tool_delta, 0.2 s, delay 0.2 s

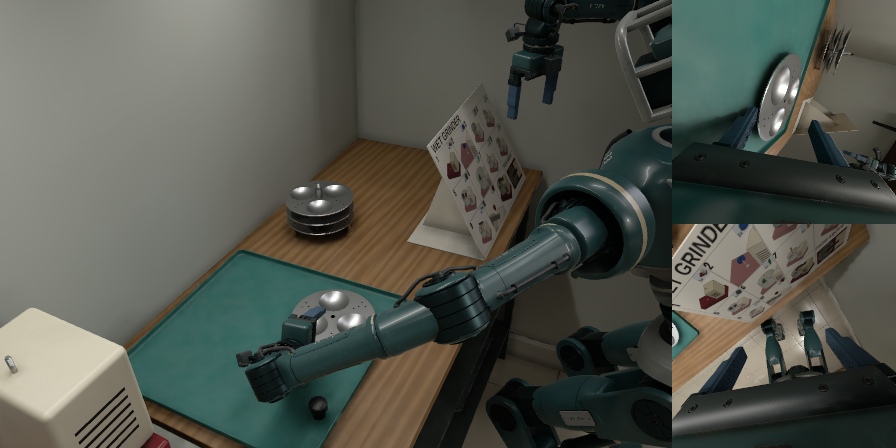R 396 482 1161, 0 100 0, 80 0 60, 110. L -73 754 776, 30 40 86, 13 -91 38, 72. Base. Camera 809, -3 55 83, 100 5 0

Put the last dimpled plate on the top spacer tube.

L500502512 B500500500
